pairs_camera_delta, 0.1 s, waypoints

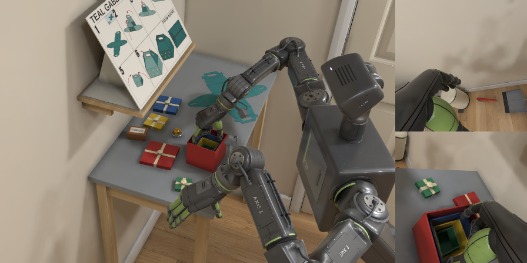R 34 31 1741, -2 76 65, -96 17 -23, 46, tips 17 5 126, 21 96 125, 5 36 72, -9 33 67, -20 34 62. L -5 209 1253, -4 76 65, 99 -3 10, 96, tips 15 12 123, 21 -106 124, 4 -106 125, -13 -107 122, -28 -104 102. Base. Camera 2086, 5 -76 -65

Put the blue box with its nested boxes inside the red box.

R: position x=+1 y=+2 z=+1 rotation rx=-0.6 ry=-0.1 rz=+0.6 grip=+23 thumb thumb_x=+0 thumb_y=-15 thumb_z=-3 index index_x=+1 index_y=+15 index_z=-4 middle middle_x=+0 middle_y=+0 middle_z=+0 ring ring_x=+0 ring_y=+0 ring_z=-1 little little_x=+1 little_y=+0 little_z=+0 | L: position x=+0 y=+0 z=+0 rotation rx=+0.0 ry=+0.0 rz=+0.0 | base forward=+0 left=+0 turn_left=+0.0
